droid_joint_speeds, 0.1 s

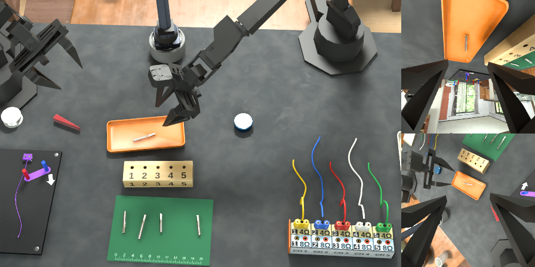R joints 39 -29 113 17 66 -169, 263 -233 279, 21 52 -83, 47 -80 -38, 66. L joints 63 20 97 21 26 -32, 280 -36 100, 14 -63 -77, 98 20 1, 60. Camera 1202 -11 1475, -53 4 -85, 13 99 -3

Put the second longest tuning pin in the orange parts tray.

[0.00, 0.00, 0.00, 0.00, 0.00, 0.00, 0.00, -0.12, -0.35, 0.20, 0.02, 0.18, -0.10, 0.00]
